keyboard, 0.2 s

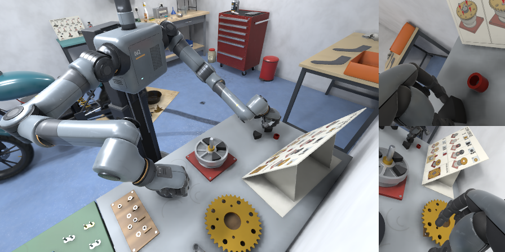R -71 479 267, 1 100 0, 98 -1 21, 20, tips 17 21 124, 26 72 125, 6 44 75, -13 40 66. L 381 635 705, 2 96 26, -96 8 -25, 13, tips 16 -26 124, 25 -66 125, 6 -44 70, -13 -40 61. Base. Camera 668, -4 66 75, 100 6 0

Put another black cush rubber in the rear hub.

L> a6 r21 s3 e1 x13 thumb 1 -1 0 middle 0 0 -1 ring 0 -1 0
